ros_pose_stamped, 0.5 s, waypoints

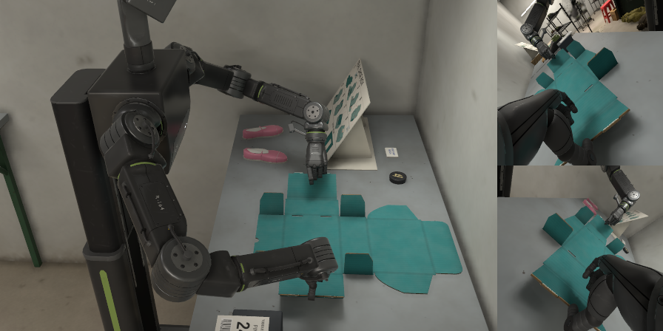R 449 -228 56, 0 -2 -100, 1 100 -2, 31, tips 13 9 91, 13 68 91, 5 37 62, -8 34 55, -18 33 50. L 452 236 56, 0 3 -100, 0 100 3, 31, tips 13 -9 91, 13 -68 91, 5 -37 62, -8 -34 55, -17 -33 50. Base. Camera 435 -1170 990, -10 84 -53, 99 10 -5
right_pose: {position: {x: 0.4493, y: -0.2281, z: 0.0563}, orientation: {x: 0.003, y: 1.000, z: -0.012, w: 0.001}}
right_gripper: {position: 0.0311}
right_thumb: {thumb_x: 0.0130, thumb_y: 0.0088, thumb_z: 0.0908}
right_index: {index_x: 0.0130, index_y: 0.0681, index_z: 0.0913}
right_middle: {middle_x: 0.0050, middle_y: 0.0369, middle_z: 0.0623}
right_ring: {ring_x: -0.0083, ring_y: 0.0336, ring_z: 0.0552}
right_little: {little_x: -0.0179, little_y: 0.0326, little_z: 0.0500}
left_pose: {position: {x: 0.4519, y: 0.2360, z: 0.0564}, orientation: {x: 0.001, y: 1.000, z: 0.013, w: 0.000}}
left_gripper: {position: 0.0312}
left_thumb: {thumb_x: 0.0132, thumb_y: -0.0085, thumb_z: 0.0912}
left_index: {index_x: 0.0131, index_y: -0.0680, index_z: 0.0910}
left_middle: {middle_x: 0.0050, middle_y: -0.0366, middle_z: 0.0620}
left_ring: {ring_x: -0.0083, ring_y: -0.0337, ring_z: 0.0554}
left_little: {little_x: -0.0173, little_y: -0.0326, little_z: 0.0501}
base: {forward: 0.0000, left: 0.0000, turn_left: 0.000}

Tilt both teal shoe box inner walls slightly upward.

right_pose: {position: {x: 0.4493, y: -0.2178, z: 0.0601}, orientation: {x: 0.004, y: 0.999, z: -0.032, w: 0.000}}
right_gripper: {position: 0.0247}
right_thumb: {thumb_x: 0.0125, thumb_y: 0.0142, thumb_z: 0.0886}
right_index: {index_x: 0.0129, index_y: 0.0674, index_z: 0.0912}
right_middle: {middle_x: 0.0048, middle_y: 0.0368, middle_z: 0.0619}
right_ring: {ring_x: -0.0083, ring_y: 0.0336, ring_z: 0.0554}
right_little: {little_x: -0.0177, little_y: 0.0328, little_z: 0.0505}
left_pose: {position: {x: 0.4516, y: 0.2266, z: 0.0608}, orientation: {x: 0.002, y: 0.999, z: 0.034, w: -0.001}}
left_gripper: {position: 0.0248}
left_thumb: {thumb_x: 0.0113, thumb_y: -0.0142, thumb_z: 0.0887}
left_index: {index_x: 0.0130, index_y: -0.0677, index_z: 0.0911}
left_middle: {middle_x: 0.0048, middle_y: -0.0367, middle_z: 0.0625}
left_ring: {ring_x: -0.0086, ring_y: -0.0331, ring_z: 0.0563}
left_little: {little_x: -0.0178, little_y: -0.0326, little_z: 0.0505}
base: {forward: -0.0005, left: 0.0003, turn_left: 0.001}
